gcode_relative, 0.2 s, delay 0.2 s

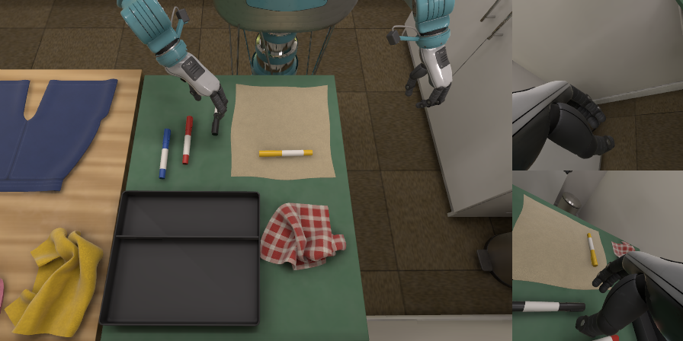R 372 -192 94, 0 -1 -100, 61 79 0, 52, tips 15 13 124, 21 79 126, 4 80 125. L 339 330 67, 2 -3 -100, -82 -58 0, 25, tips 15 -27 125, 22 -66 125, 5 -67 126. Base. Camera 795 -90 699, -38 1 -93, 2 100 1

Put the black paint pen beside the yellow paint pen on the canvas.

T1 G91 G1 X-10.0 Y3.4 Z-16.5 A-0.2 B-0.1 C12.8 S40.3
T1 M100 (thumb) 0.0 4.0 -0.5
T1 M100 (index) 0.0 -3.8 -0.5
T1 M100 (middle) 0.0 -1.2 -0.5
T2 G91 G1 X0.0 Y0.0 Z0.0 A0.0 B0.0 C0.0 S24.7
